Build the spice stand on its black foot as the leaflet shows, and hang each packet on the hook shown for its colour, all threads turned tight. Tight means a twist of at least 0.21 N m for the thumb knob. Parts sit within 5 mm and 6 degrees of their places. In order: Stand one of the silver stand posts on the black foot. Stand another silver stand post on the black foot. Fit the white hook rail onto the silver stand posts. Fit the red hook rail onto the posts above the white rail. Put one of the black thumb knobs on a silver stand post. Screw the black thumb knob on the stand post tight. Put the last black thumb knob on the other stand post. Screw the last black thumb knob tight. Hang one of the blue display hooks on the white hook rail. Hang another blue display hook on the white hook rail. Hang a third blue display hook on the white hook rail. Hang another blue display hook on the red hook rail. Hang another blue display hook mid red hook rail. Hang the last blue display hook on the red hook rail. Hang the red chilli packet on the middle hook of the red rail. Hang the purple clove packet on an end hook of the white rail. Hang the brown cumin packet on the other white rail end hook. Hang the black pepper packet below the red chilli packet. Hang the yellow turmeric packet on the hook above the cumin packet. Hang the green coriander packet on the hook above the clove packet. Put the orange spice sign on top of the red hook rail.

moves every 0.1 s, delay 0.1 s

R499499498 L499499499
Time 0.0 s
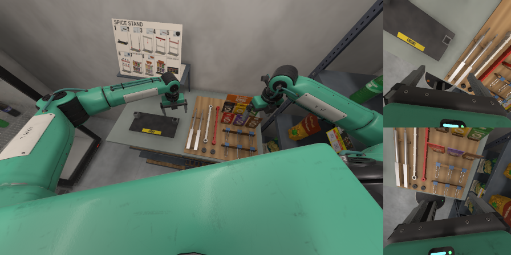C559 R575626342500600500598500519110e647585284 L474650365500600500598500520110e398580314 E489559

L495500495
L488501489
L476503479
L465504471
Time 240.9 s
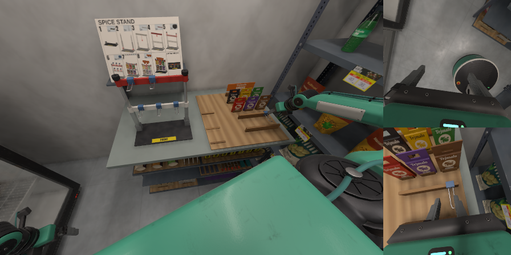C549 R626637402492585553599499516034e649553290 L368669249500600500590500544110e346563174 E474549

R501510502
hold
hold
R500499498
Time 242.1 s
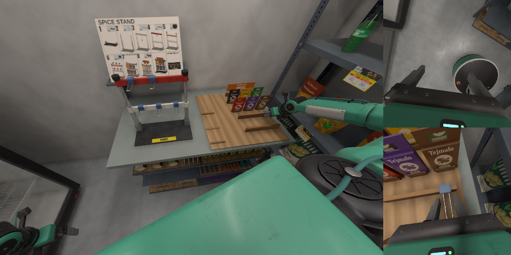C549 R626649408493585553599499516034e646556300 L368669249500600499590500544110e346563174 E474549

hold
R500499499
hold
R500499499500500500466
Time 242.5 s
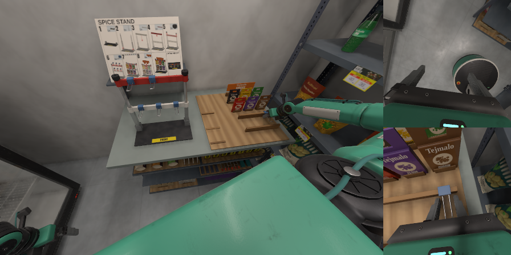C549 R626651409493584553599499516034e645556301 L368669249500600500590500544110e346563174 E474549

hold
hold
hold
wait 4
R498499499
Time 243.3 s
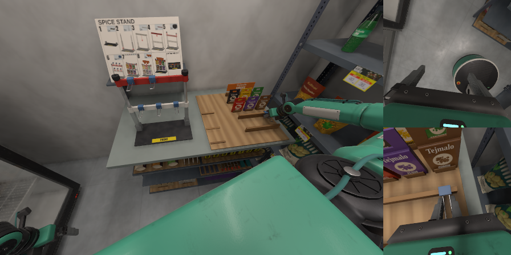C549 R626651409493584553599499516019e645556301 L368669249500600499590500544110e346563174 E474549

hold
hold
hold
R499491498
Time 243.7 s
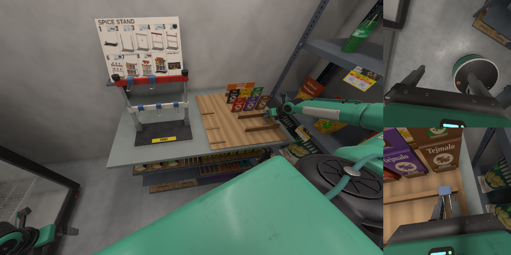C549 R625651409493584553599499516019e645556301 L368669249500600499590500544110e346563174 E474549

R500483498
R500476498
R500472497
R498465497
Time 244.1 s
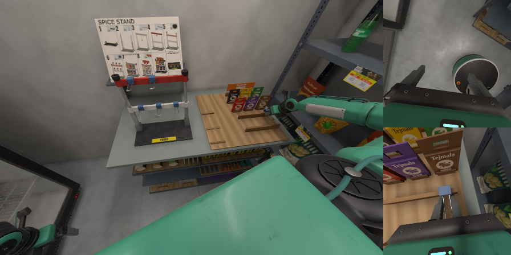C549 R625642409493584553599499516019e647555297 L368669249500600499590500544110e346563174 E474549

R495460495
R479462490e505498485
R464467485e504500487
R454472482499500500500e502501493
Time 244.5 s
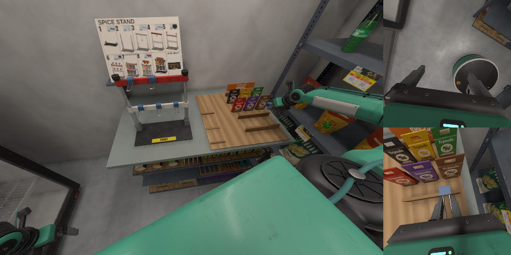C549 R617627405493584554599499515019e649554291 L368669249500600499590500544110e346563174 E474549

R451475481
R450476482
R451477482
R451477481
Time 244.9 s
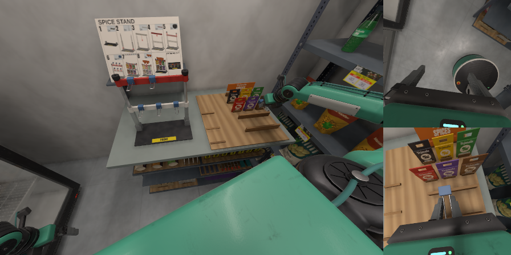C549 R597617398493585553599499515019e649553290 L368669249500600499590500544110e346563174 E474549

R451477481
R451477481499499500500
R451477482
R451477482499500500500
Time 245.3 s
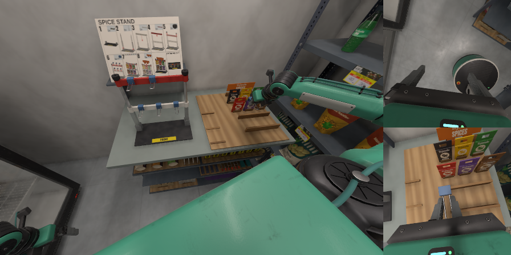C549 R579609391493585552599499516019e648554294 L368669249500600499590500544110e346563174 E474549

R452477482
R452477481
R452476481
R452476482
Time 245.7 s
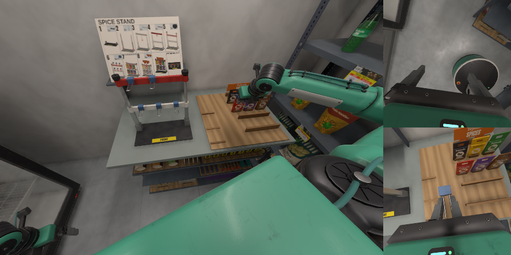C549 R556598383493585552599499515019e642556309 L368669249500600499590500544110e347563174 E474549

R451477482499500500500e474500543 Le499500501
R451478482
R452476482
R452477482
